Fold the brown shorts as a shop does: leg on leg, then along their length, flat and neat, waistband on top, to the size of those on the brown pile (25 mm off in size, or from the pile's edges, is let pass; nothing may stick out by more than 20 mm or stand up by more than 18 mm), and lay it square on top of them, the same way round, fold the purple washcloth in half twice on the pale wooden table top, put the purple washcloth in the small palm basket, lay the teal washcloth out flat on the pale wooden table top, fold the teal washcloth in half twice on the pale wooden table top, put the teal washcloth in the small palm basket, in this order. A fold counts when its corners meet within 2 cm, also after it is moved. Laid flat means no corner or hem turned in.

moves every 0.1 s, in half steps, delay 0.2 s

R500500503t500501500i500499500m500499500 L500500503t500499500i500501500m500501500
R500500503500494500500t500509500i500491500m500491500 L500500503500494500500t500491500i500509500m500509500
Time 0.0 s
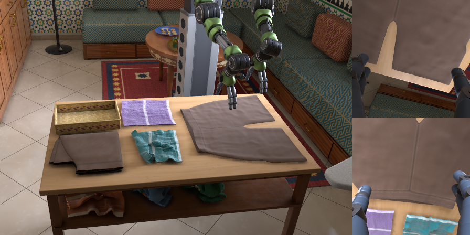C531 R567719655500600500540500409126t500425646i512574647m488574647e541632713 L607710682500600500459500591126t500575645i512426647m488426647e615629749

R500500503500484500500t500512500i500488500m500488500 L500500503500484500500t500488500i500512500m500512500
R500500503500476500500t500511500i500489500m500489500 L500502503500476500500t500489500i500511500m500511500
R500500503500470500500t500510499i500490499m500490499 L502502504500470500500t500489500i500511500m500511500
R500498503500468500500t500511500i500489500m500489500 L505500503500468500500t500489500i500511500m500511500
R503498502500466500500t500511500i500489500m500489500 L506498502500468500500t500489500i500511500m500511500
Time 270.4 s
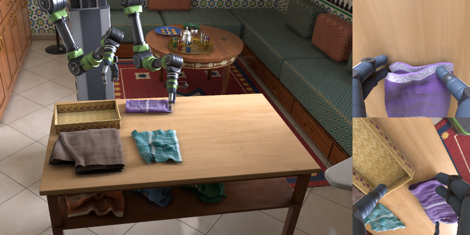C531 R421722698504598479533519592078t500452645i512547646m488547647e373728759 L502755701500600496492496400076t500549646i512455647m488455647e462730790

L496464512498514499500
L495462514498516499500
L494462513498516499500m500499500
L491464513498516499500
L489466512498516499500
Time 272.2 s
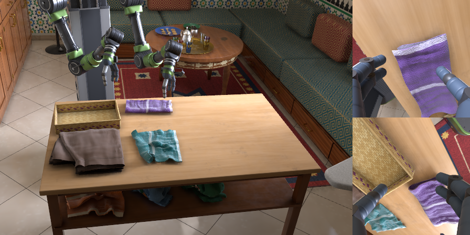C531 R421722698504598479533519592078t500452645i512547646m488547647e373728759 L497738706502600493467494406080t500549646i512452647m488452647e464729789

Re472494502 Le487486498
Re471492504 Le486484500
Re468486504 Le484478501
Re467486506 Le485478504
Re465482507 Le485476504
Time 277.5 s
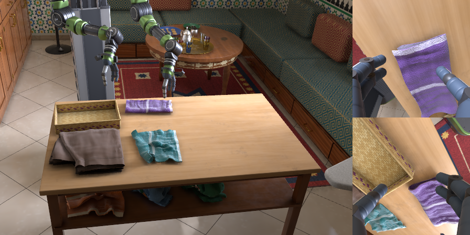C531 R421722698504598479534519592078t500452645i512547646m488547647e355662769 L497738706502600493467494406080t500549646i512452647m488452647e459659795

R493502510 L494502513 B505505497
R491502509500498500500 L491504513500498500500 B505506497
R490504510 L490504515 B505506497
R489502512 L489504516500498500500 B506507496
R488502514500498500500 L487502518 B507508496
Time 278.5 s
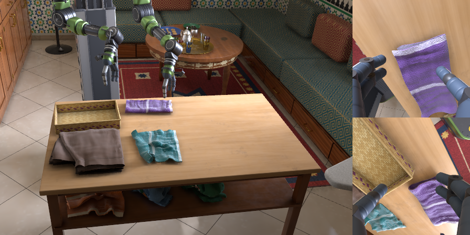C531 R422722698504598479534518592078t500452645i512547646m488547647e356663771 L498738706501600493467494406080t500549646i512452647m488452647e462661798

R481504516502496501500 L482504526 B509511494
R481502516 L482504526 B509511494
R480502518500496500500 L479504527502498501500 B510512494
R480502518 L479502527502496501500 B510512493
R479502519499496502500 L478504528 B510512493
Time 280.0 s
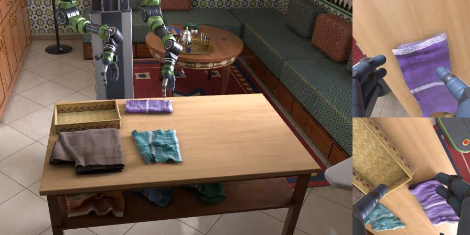C531 R421722699504598479534519592078t500452645i512547646m488547647e358662776 L497738707502600492467493406080t500549646i512452647m488452647e473663804

R478508507 L479510517502496501500 B510515495
R477508508500496500500 L477508516 B510513493
R471508509 L472506519 B510512490
R467506516 L467502523500498500500 B510511490
R466504520500498500500 L467498530498496499500 B509510492
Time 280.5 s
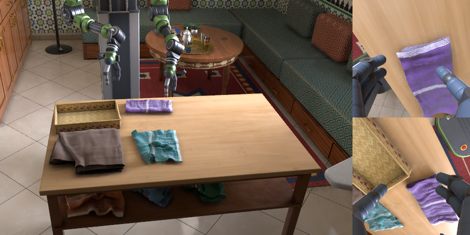C531 R424722699503598479532518593078t500452645i512547646m488547647e362661778 L500738708501600493468494405080t500549646i512452647m488452647e481662806

R469500523498496499500 L468496531498496499500 B509509494
R475500522 L475498529 B508507495
R479500517 L479502522500498500500 B507507495
R483504510500498500500 L483504517 B507508495
R486504510 L484504516500498500500 B508508496
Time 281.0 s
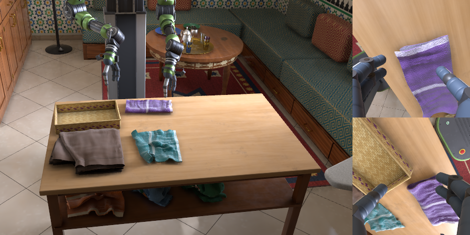C531 R422722699504598479533519592078t500452645i512547646m488547647e362658783 L498738707501600493467493406080t500549646i512452647m488452647e488660809

R488502511502496501500 L486504517500498500500 B508508496
R488502511 L487502515500496500500 B507507496
R485502511500498500500 L486502517 B505507496
R485502511 L486502517 B505506497
R488500511 L487502515 B504505497
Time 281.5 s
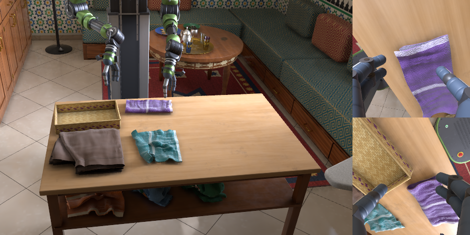C531 R422722699504598480533518593078t500452645i512547646m488547647e364656785 L498738707501600493467494406080t500549646i512452647m488452647e494659810

R491500509500498500500 L490502510 B504505497
R491502506 L493502507500498500500 B503504498
L493502507 B503503498
R495502504 L494502505 B502503499
L494502505
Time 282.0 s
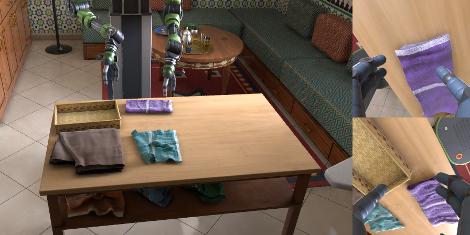C531 R422722699504598480533518593078t500452645i512547646m488547647e366655787 L498738707502600493467494406080t500549646i512452647m488452647e499659810

R498502503 B501501499
hold
hold
hold
R496502499501500498500 L487502498500506500500t500494500i500506500m500507500
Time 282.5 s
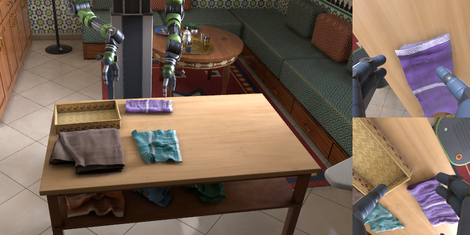C531 R422722699504598480533518593078t500452645i512547646m488547647e366655787 L498738708501600493467494406080t500549646i512452647m488452647e501658810

R491500499501502498500 L472500495501512498500t500489500i500511500m500512500
R485500497502504497500 L454500492501518498500t500489500i500511500m500512500
R481498496503504495500 L444500490504522498500t500489500i500512500m500512500
R477498494503504495500 L435500488504528498500t500498500i500502500m500502500
R476498493502504494500 L427500485504532498500t500494499i500505499m500505499
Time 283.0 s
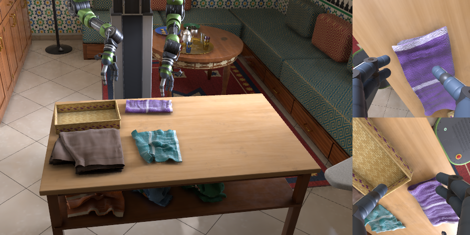C531 R421722699504598480534517592078t500452645i512547646m488547647e367655788 L495738707502600493463494407066t500543646i512459647m488460647e502659809

R473498493505504493500 L423504485504536498500t500499500i500501500m500501500
R470500494505504493500 L418504484505538496500t500496499i500504499m500503499
R469498493506504492500 L418506484505542496500t500497500i500503500m500502500
R469498493506506492500 L418508484505544496500i500502500
R467496491506506492500 L423510485507546497500i500502500
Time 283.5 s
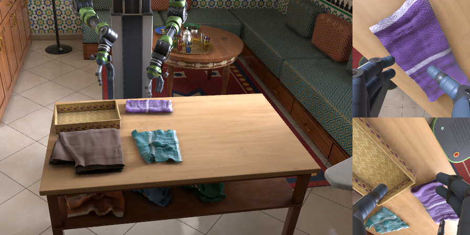C531 R415721698508598483538513592078t500452645i512547646m488547647e371654794 L479738704503600496442498418051t500535645i512466647m488467646e506661800

R467496491505506493500 L426512487507546497500t500497500i500502500m500502500
R467498491505506493500 L433514487505546496500t500499500i500501500m500501500
R467498491506506492500 L439516489504546498500t500501500
R469498493506506492500 L445518491506544499500t500501500
R469496493503504492500 L454518492507542497500
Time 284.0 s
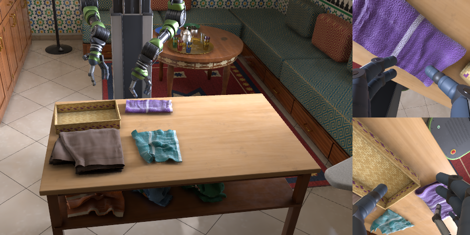C531 R407720695514598487543505590078t500452645i512547646m488547647e380653799 L460740700506600499416505446044t500531645i512470646m488470646e504663787

R471498492503504492500 L463520494505538496500
R473498493503504492500 L469520495504536498500
R477498494503504495500 L477518498504532498500
R480498498503504495500 L482516497504528498500
R482498497502504497500 L488514499504522498500
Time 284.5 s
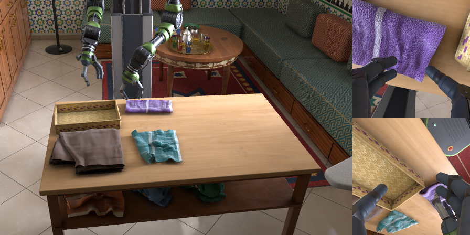C531 R400719693520597490546499589078t500452645i512547646m488547647e389654800 L450744698509600500403509476045t500532645i512470646m488470646e498663776

R485500497502504497500 L491512499501516498500
R491500499 L494508501500510500500
hold
hold
hold
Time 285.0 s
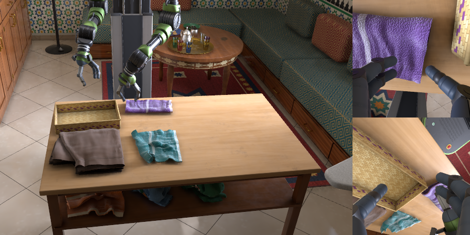C531 R397719692523597492548496587078t500452645i512547646m488547647e393655798 L447747698511599500401511493045t500532645i512470646m488470646e496662771

hold
hold
hold
R499500502
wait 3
L500508500
L500512500
L499518502
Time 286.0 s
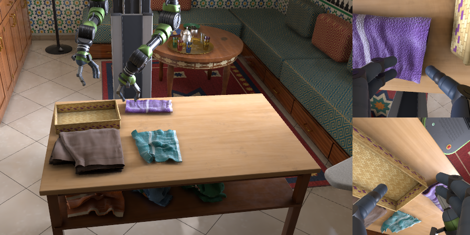C531 R396718692523597492548496587078t500452645i512547646m488547647e393655798 L446747698510599500401510493045t500532645i512470646m488470646e496662771

L500520503
L500524503
L500526503
L499526502
L499524502
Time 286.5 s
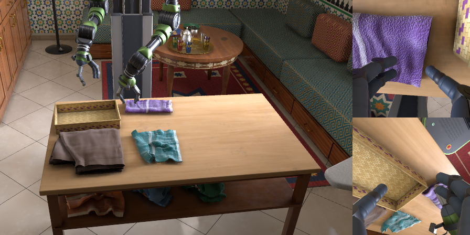C531 R396718692523597492548496587078t500452645i512547646m488547647e393655798 L446750698510599501401510493045t500532645i512470646m488470646e495662770

L499520502
L499516502
hold
hold
L502504501
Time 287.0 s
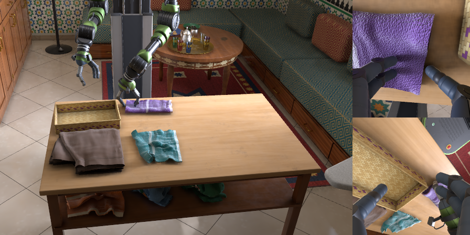C531 R396718692523597492548496587078t500452645i512547646m488547647e393655798 L446755698510599500401510493045t500532645i512470646m488470646e494662768

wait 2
L502504501501500498500t500495500i500505500m500504500
L504504501
L506504502501500496500m500504500
L508504503t500495500i500505500m500504500
L508504503501500496500t500495500i500505500m500504500
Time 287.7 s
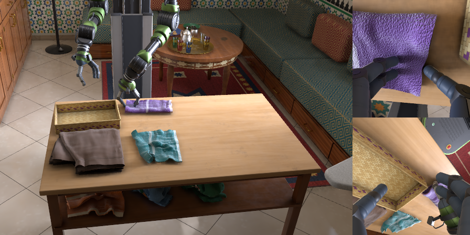C531 R396718692523597492548496587078t500452645i512547646m488547647e393655798 L446755698511599501401511493040t500529645i512472646m488472646e494661767

L508504503501500496500m500504500
L508504503501500496500t500495500i500505500m500504500
L506504502501500496500t500495500i500504500m500504500
L506506502501500496500i500504500m500504500
L508506503501500496500t500495500i500505500
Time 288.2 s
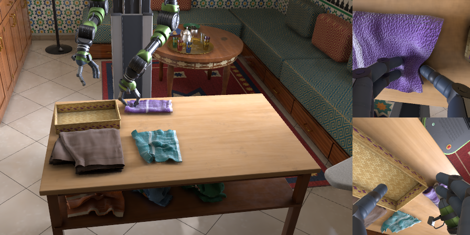C531 R396718692523597492548496587078t500452645i512547646m488547647e393655798 L448755698514599501401514493027t500522645i512478646m488478646e494662767

L508504503501500496500t500495500m500504500
L508504503501500496500i500505500
R502502501 L508506503501500496500t500495500i500505500m500504501
L509504501499500494500t500495500i500505500m500504501
Lt500495500i500505500m500504500
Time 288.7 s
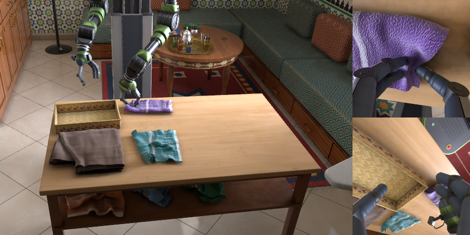C531 R396718692523597492548496587078t500452645i512547646m488547647e393655798 L449755698518598502402518493016t500517645i512484646m488482646e494661767

L508506503500500497500t500495500i500505500m500505500
Lt500494500i500505500m500505500
L504506501501500498500t500494500i500506500m500505500
L503506502t500499499m500506499
Li500507499m500507499
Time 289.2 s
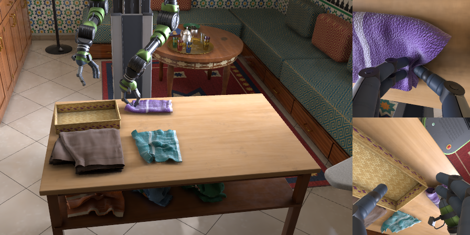C531 R396718693523597492548496587078t500452645i512547646m488547647e393655798 L450755698520598501402520493008t500513647i512488647m488486647e494661767

Li500503499
Lm500507499
Lt500496499i500504499m500503499
L503498502498500506500t500492497i500506497m500505497
L508490503499500512500t500491496i500508497m500506497
L510482502500500514500
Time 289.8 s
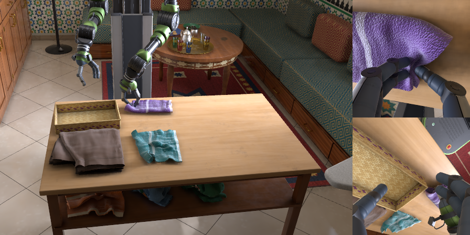C531 R396718692523597492548496587078t500452645i512547646m488547647e393655798 L451755698520598501402520493007t500514646i512490647m488489648e493661767

L513478502500500514500
L516474501498500513500
L519472504498500513500i500506498
L520470502499500516500
L525470503499500516500
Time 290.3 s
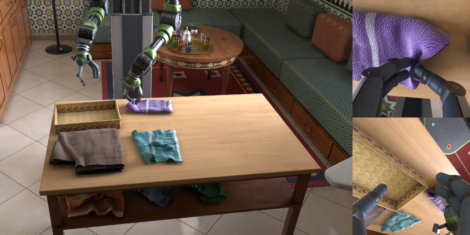C531 R396718692523597492548496587078t500452645i512547646m488547647e393655798 L453750698510599501401510493004t500512645i512492647m488491646e497662772

L528470502500500517500
L532470503500500517500
L537470504499500519500
L541472504498500520500
L544476504498500520500
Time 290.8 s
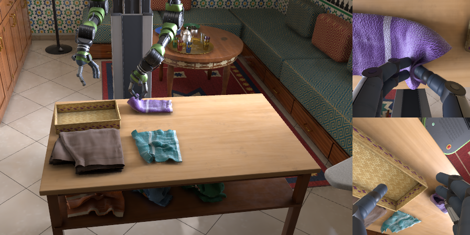C531 R396718692523597492548496587078t500452645i512547646m488547647e393655798 L459743699497600500400497493004t500513645i512492647m488491646e500663778

L545480505498500520500
L547484503498500520500
L548488504499500519500
L551494504499500519500
L548498504499500519500
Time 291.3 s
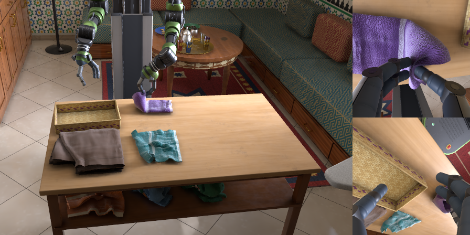C531 R396718692523597492548496587078t500452645i512547646m488547647e393655798 L469737699480598498402480493004t500513645i512492647m488491646e501663784

L532502503500500514500
L516502501
hold
hold
hold
